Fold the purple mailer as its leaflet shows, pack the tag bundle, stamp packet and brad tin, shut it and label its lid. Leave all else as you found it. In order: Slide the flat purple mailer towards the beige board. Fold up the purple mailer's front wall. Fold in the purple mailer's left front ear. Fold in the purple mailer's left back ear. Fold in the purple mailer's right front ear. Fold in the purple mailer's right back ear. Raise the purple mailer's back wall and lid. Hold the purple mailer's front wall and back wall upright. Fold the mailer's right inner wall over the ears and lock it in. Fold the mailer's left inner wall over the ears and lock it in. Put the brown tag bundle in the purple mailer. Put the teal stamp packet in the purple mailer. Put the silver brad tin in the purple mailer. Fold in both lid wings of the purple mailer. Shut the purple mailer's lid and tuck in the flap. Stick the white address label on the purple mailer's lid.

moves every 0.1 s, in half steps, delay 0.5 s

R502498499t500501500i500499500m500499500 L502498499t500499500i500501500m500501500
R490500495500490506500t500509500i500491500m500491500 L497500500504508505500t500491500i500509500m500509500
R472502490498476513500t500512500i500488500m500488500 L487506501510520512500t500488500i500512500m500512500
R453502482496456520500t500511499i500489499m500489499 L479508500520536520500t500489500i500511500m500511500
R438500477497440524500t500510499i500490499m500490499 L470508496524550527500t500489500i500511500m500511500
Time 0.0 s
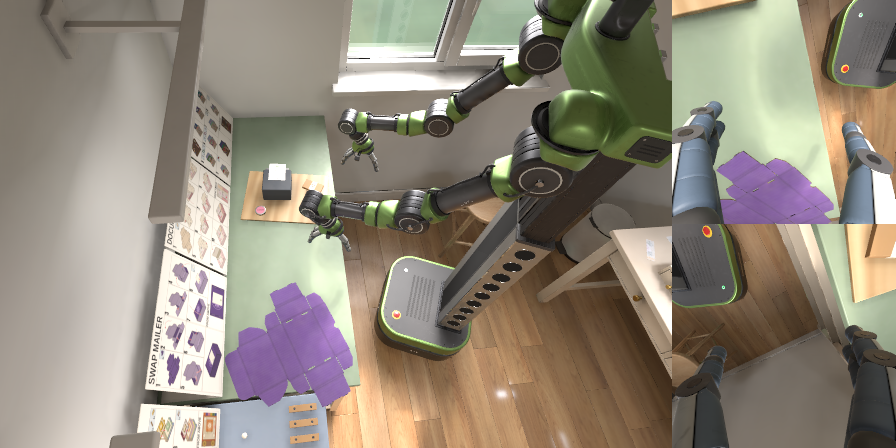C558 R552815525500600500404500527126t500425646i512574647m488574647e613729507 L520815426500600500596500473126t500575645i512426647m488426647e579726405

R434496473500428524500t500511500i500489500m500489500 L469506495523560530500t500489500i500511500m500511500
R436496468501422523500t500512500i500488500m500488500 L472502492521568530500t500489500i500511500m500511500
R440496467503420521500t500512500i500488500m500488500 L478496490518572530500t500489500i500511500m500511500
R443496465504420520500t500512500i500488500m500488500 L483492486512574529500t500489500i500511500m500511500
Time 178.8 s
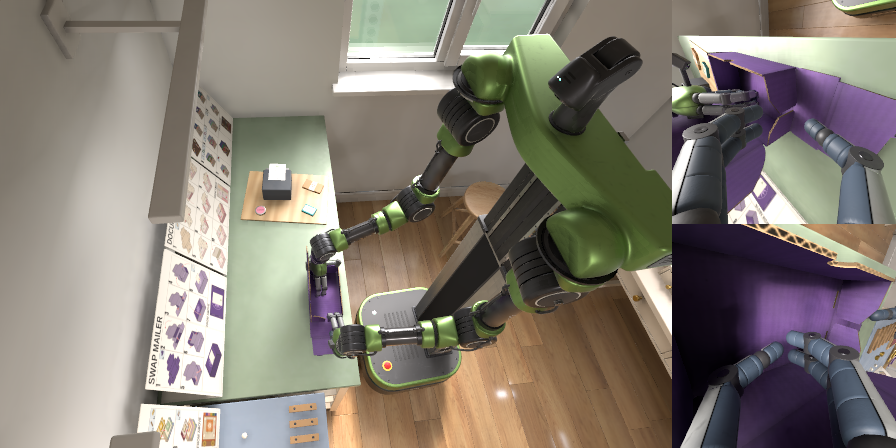C558 R512838387506582444527444421003t500491644i512511647m488511647e589758436 L524827345477570568502570429046t500532646i512469647m488469647e619758332

hold
hold
L498500501
hold
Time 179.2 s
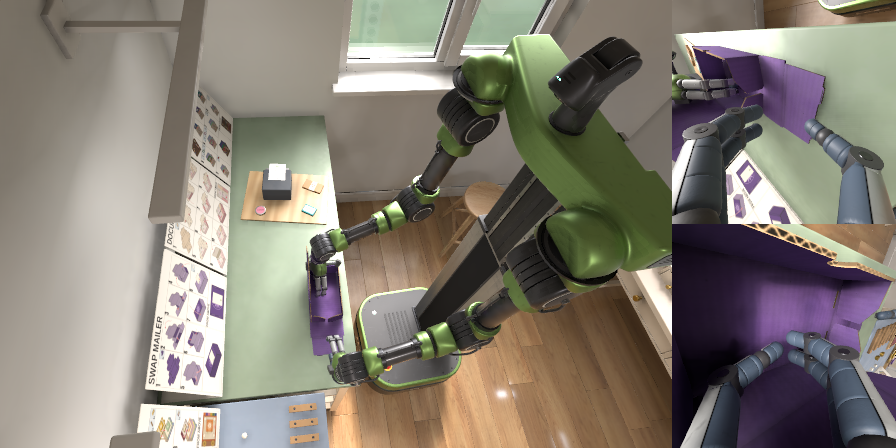C558 R512838387506582444527444421003t500491644i512511647m488511647e589758436 L525831331477570568502570429046t500532646i512469647m488469647e617758330

hold
L496500501
hold
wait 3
L496504501508502501500
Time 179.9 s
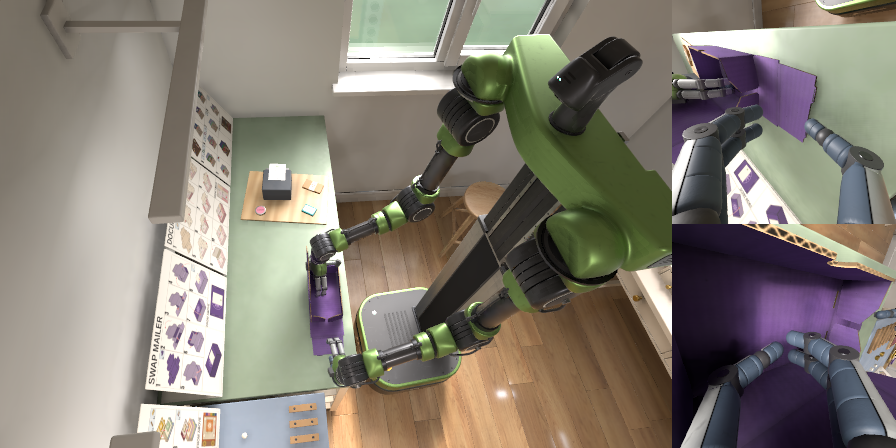C558 R512838387506582444527444421003t500491644i512511647m488511647e589758436 L525831330477570567502570428046t500532646i512469647m488469647e617758330

L494506500517504501500
L493510498523506502500
L493512498524506500500
L494516502520504499500
L495520507516502500500
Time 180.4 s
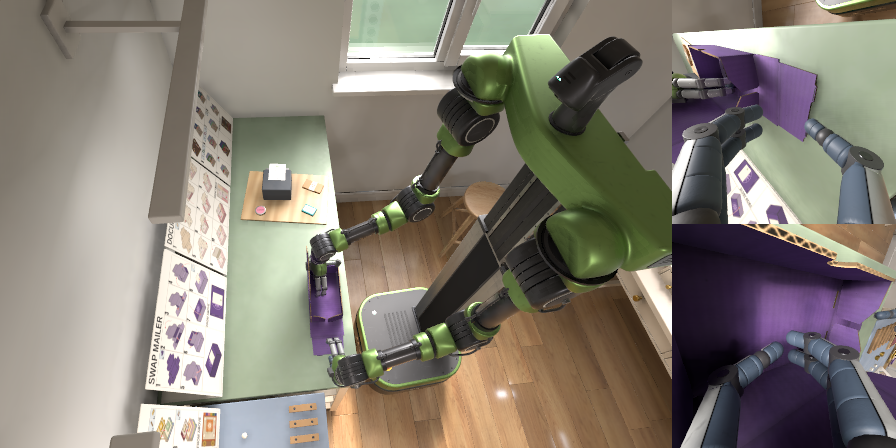C558 R512838387506582444527444421003t500491644i512511647m488511647e589758436 L524831330477569568502570429046t500532646i512469647m488469647e616758330

L496516514
L497510518
L497500518
L499496511t500501500
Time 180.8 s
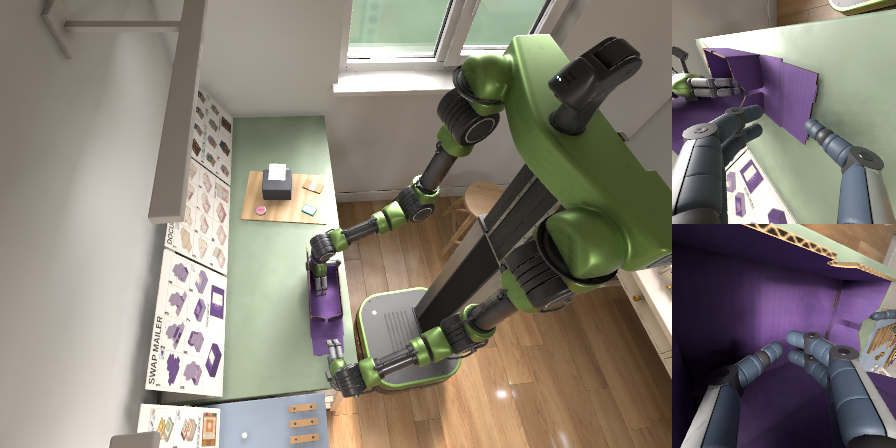C558 R512838387506582444527444421003t500491644i512511647m488511647e589758436 L524833330479560577500579439046t500532646i512469647m488469647e611758328

L498490510502502499500
L499484511
L499478514497500500500
L497474518493498501500t500497500
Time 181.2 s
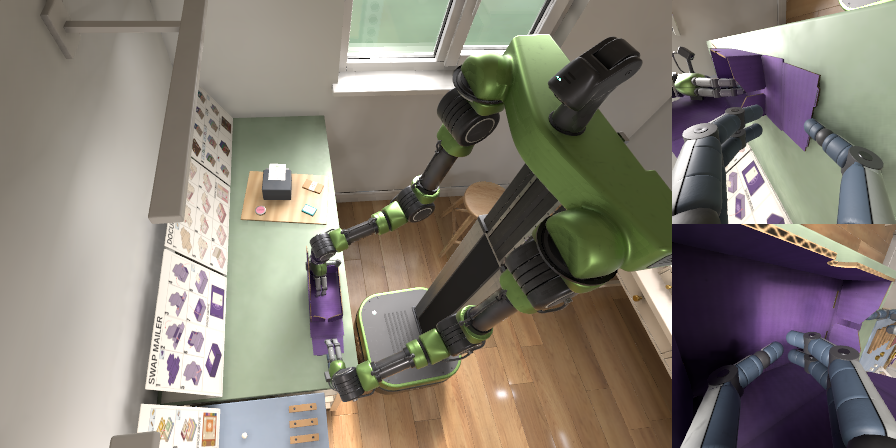C558 R512838386506583444527444421003t500490644i512511647m488511647e589758436 L523834332479557580499581442046t500532645i512469647m488469647e610757327

L497474524487498501500t500496500
L496474530483498499500t500494500
L496476535480498499500t500493499
L494478539480498499500t500491499
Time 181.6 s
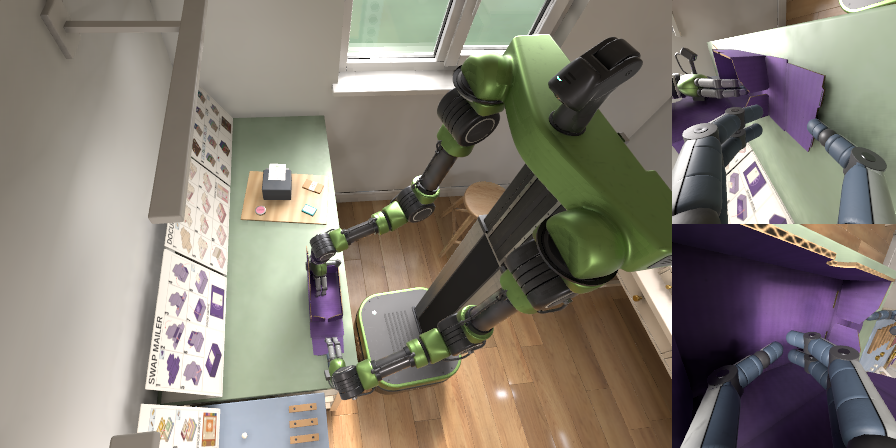C558 R512838386506583444527444421003t500490644i512511647m488511647e589758436 L523832333480557580499581442049t500535646i512469647m488469647e610758328

L494478542486498499500t500491499
L495478546
L495480552t500494500
L495484549
